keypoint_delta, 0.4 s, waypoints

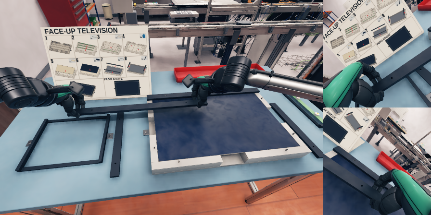R 141 369 391, -1 100 5, -12 -5 99, 21, tips 15 28 124, 24 64 126, 6 64 125, -10 42 56, -22 42 51. L -286 370 339, 0 100 5, 12 5 -99, 21, tips 15 -29 124, 24 -65 125, 6 -65 125, -10 -42 56, -22 -41 51. Base. Head -6 40. Camera 444, 1 72 69, 100 -1 0

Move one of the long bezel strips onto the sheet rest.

R400500474499499515503500485t501519494i498487496m500493497r500500500l501500501 L401499475499500515503501486t502484495i499508498m500508497r500500500l501501500 B500500500 E500499
